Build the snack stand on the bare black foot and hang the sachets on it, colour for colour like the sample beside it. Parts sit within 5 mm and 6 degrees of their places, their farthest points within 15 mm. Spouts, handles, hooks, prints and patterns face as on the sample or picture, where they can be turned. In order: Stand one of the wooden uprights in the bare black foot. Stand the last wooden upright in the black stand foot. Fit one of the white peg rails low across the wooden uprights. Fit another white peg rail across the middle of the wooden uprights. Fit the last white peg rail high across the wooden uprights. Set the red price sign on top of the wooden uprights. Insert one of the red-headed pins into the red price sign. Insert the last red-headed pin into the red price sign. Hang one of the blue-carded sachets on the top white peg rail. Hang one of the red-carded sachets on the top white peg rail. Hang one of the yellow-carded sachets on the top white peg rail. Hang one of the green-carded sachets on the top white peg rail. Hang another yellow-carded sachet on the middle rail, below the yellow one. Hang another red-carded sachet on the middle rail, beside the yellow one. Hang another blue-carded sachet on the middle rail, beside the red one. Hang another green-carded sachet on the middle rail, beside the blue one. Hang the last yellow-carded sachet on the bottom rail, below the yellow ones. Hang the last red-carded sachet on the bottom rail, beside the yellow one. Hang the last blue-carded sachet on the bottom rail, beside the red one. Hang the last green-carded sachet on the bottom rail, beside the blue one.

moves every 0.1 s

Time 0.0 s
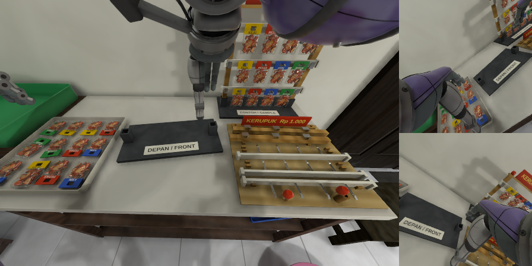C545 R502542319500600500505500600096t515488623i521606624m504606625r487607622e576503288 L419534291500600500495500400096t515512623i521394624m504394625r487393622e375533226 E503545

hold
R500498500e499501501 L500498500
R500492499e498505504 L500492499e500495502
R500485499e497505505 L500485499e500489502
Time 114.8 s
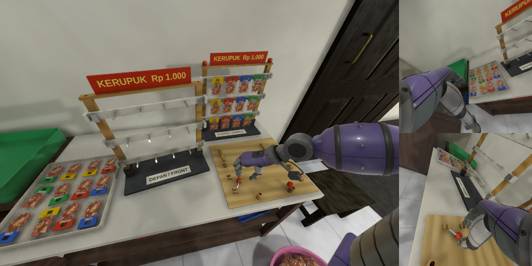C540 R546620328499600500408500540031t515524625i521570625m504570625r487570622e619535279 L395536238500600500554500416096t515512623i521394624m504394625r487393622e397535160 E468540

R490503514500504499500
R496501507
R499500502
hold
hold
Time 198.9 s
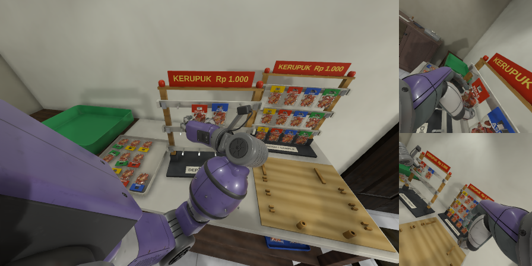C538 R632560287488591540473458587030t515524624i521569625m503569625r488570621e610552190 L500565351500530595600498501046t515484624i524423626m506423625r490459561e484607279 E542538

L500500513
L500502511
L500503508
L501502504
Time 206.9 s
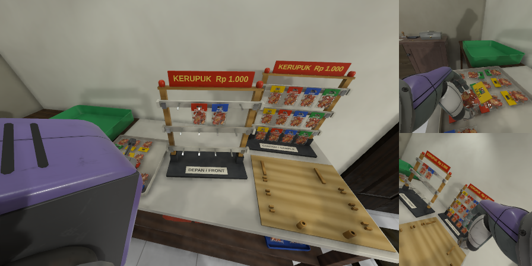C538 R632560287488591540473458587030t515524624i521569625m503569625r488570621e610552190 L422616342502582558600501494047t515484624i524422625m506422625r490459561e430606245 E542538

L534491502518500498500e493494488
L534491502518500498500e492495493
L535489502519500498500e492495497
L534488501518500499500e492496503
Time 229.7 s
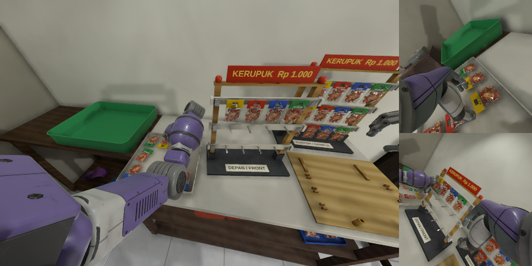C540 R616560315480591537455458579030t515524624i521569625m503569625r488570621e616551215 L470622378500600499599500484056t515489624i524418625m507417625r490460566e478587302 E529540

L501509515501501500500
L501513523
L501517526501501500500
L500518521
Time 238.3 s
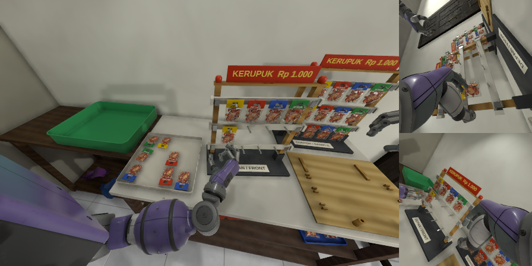C540 R616559315480591537455458579030t515524624i521569625m503569625r488570621e616551215 L519597335475508596412540474056t515489624i524417626m506417626r490460566e435606271 E529540

L478510497498481473500e516511478
L477509498498481473500e517508482
L477508498498481473500e518508482
L477509498498481473500e518507483
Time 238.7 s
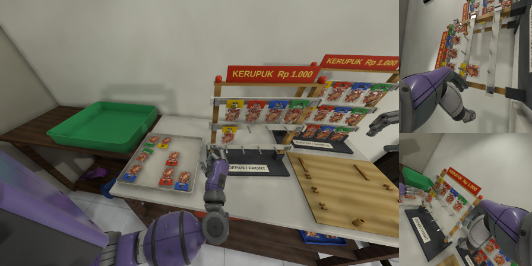C540 R616559315480591537455458579030t515524624i521569625m503569625r488570621e616551215 L508602334456525586445568452056t515489624i524417626m506417626r490460566e442610262 E529540

L476510497498481472500
L476508498498481473500
L476508498498481474500
L476509498498481473500
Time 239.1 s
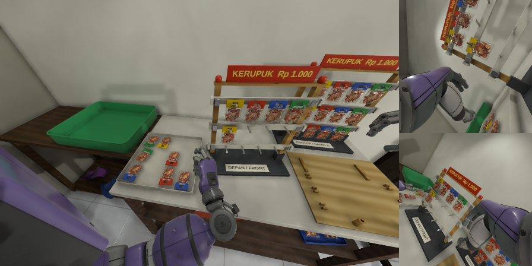C540 R616559315480591537455458579030t515524624i521569625m503569625r488570621e616551215 L497607332448547571492580441056t515489624i524417626m506417626r490460566e449612256 E529540

L476508498498482473500
L474508498498481473500
L473509498498481473500
L474509498498482473500
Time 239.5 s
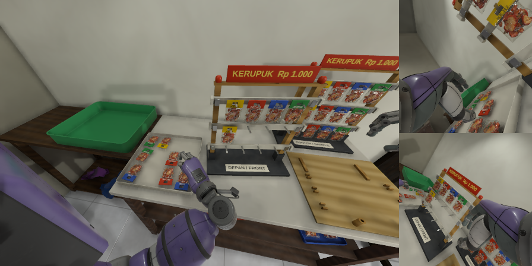C540 R616559315480591537455458579030t515524624i521569625m503569625r488570621e616551215 L486611330454569556540572444056t515489624i524417626m506417626r490460566e455612250 E529540

L474509498498482474500e508500493
L473509498498481473500e508500493
L473509498498481473500e509500492
L473509497497482474500e505500495
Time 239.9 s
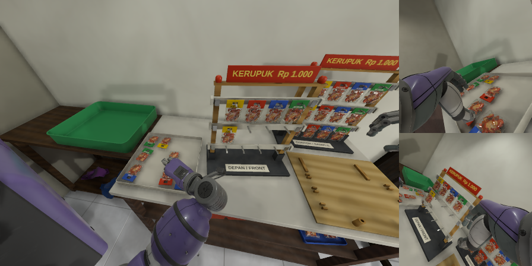C540 R616559315479591537455458579030t515524624i521569625m503569625r488570621e616551215 L475616329472585544578547459056t515489624i524417626m506417626r490460566e458612246 E529540

L473509497497482474500e500500498
L473509497498482474500e498500499
L475509497498483476500e496500500
L482507498499487482500e496500501
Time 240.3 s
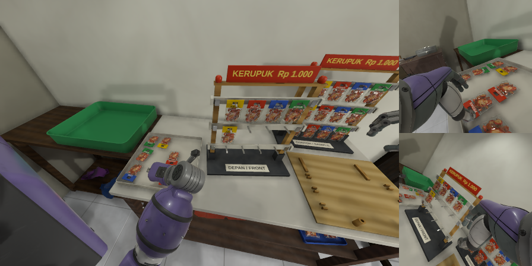C540 R616559315479591537455458579030t515524624i521569625m503569625r488570621e616551215 L465620327496593537598511481056t515489624i524417626m506417626r490460566e458612245 E529540

L488505499499491488500e495500502
L494502499e495500502
L498500500500499499500
L500500500500500500500
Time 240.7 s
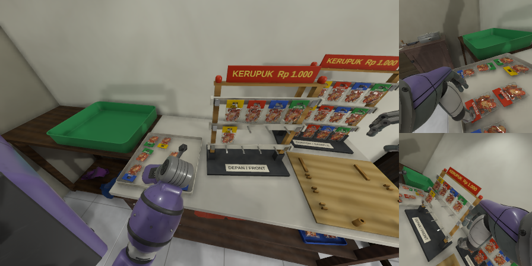C540 R616559315480591537455458579030t515524624i521569625m503569625r488570621e616551215 L462622326504593537599500489056t515489624i524417626m506417626r490460566e456612246 E529540

hold
L500501501
L501504507500499500500
L503508514500498500500
L504513521500496500500
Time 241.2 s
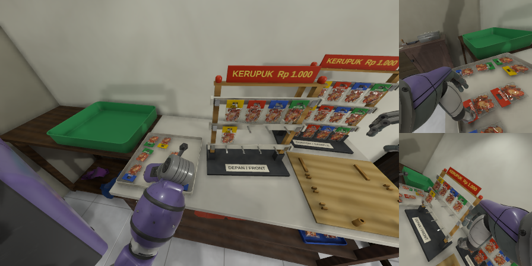C540 R616559315480591537455458579030t515524624i521569625m503569625r488570621e616551215 L463624329503593537600500491056t515489624i524417626m506417626r490460566e457612248 E529540

L505516525500495500500
L505519521500496500500
L503519512
L501516505501499500500
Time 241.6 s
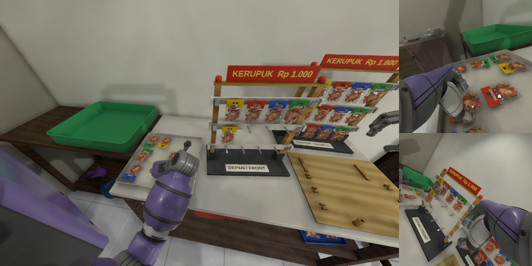C540 R616560315480591537455458579030t515524624i521569625m503569625r488570621e616551215 L464631338501593536600500496056t515489624i524417626m506417626r490460566e461612253 E529540

L500511501
L500506500
L500502500
hold
Lt500497500i499503500m500503500
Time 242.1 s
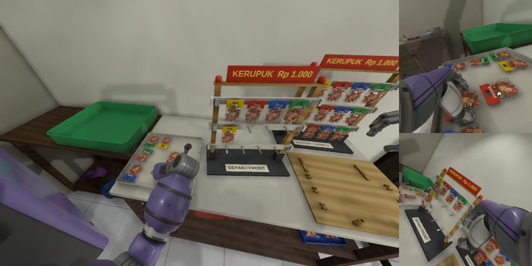C540 R616559315480591537455458579030t515524624i521569625m503569625r488570621e616551215 L464634338501593537600500497056t515489624i524417626m506417626r490460566e461612253 E529540

Lt500495500i499505500m500505500
Lm500505500
Lt500499500i500501500m500501500
Lt500496500i500501500m500502500r500500499
Lm500502499r500500497
Lt500495499i500502499m500503499
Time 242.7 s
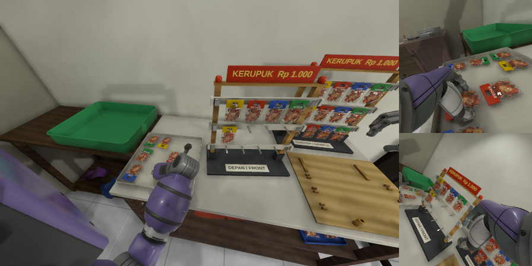C540 R616559315480591537455458579030t515524624i521569625m503569625r488570621e616551215 L464634338501593537600500497049t515485625i523421626m506420625r490460564e461612253 E529540

Lr500500497
Li500502500r500499498
hold
Lr500499499
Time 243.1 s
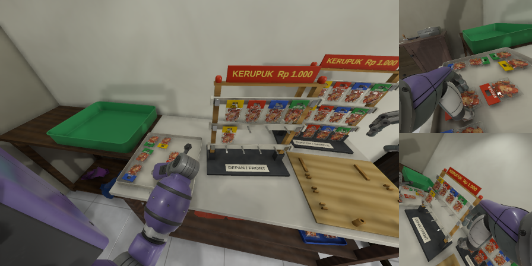C540 R616559315480591537455458579030t515524624i521569625m503569625r488570621e616551215 L464635338501593537600500497048t515484624i523422625m506421625r490459561e461612253 E529540

L500499500e496500502
L500490500
L501480500500501501500
L510473499500507507500
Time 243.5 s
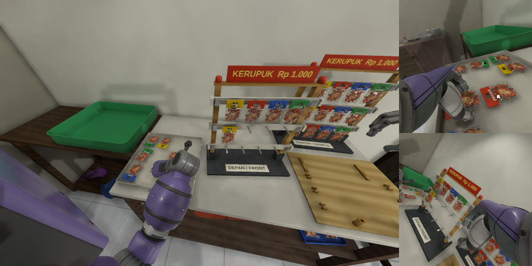C540 R616559315480591537455458579030t515524624i521569625m503569625r488570621e616551215 L465629338500593537600502495048t515484624i523422626m506421625r490459561e461612254 E529540

L519470499500514513500
L526475498501519519500
L530483497501521522500
L532487497501523523500e491500509
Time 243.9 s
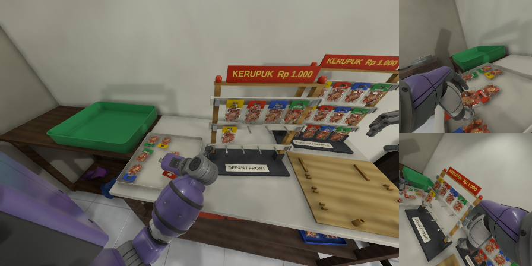C540 R616559315480591537455458579030t515524624i521569625m503569625r488570621e616551215 L476619337484590540590530468047t515484624i523422626m506421625r490459561e459612257 E529540

L533488496501524523500e490499510
L532490496500523522500
L532490496500523523500
L531490496501523523500
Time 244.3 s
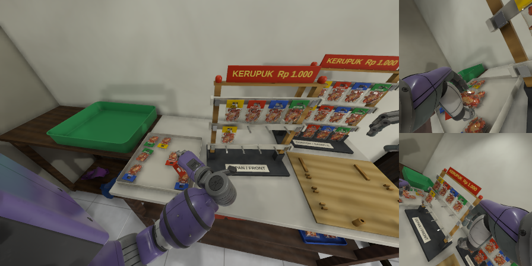C540 R616559315480591537455458579030t515524624i521569625m503569625r488570621e616551215 L489614336469582548558556442047t515484624i523422626m506421625r490459561e456611261 E529540

L531490497501524522500
L531490496501524522500
L530491496501523523500e492497513
L530491496500523523500e491496515
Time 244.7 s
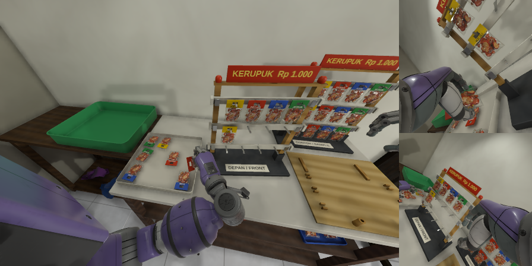C540 R616559315480591537455458579030t515524624i521569625m503569625r488570621e616551215 L502609335462569561513569429047t515484624i523422626m506421625r490459561e453610266 E529540

L530490496500524523500
L530490496500524522500
L530491496501524523500
L529490497501523523500
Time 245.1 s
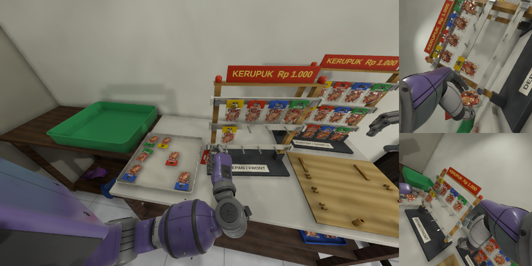C540 R616559315480591537455458579030t515524624i521569625m503569625r488570621e616551215 L515604334464556575464566434047t515484624i523422626m506421625r490459561e450608272 E529540

L529490497500523522500e494492520
L529490497500524522500e494491523
L528490497501524523500e495490523
L528490498501524523500e498488525
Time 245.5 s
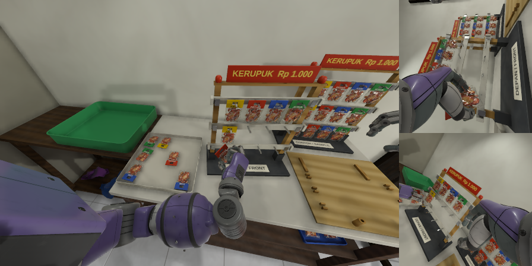C540 R616559315480591537455458579030t515524624i521569625m503569625r488570621e616551215 L528599333474545586425547453047t515484624i523422626m506421625r490459561e448605280 E529540

L529489500500524523500e500485528
L529489503500524523500e503482530
L529489505500523522500e505479532
L528489508500523522500
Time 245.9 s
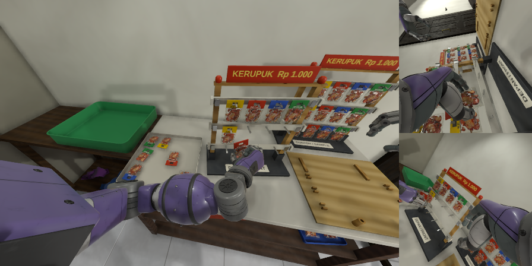C540 R616560315480591537455458579030t515524624i521569625m503569625r488570621e616551215 L541595335491539592403517484047t515484624i523422626m506421625r490459561e449598293 E529540

L525490511500520520500
L517493515500514513500
L508497517500507506500
L502500511
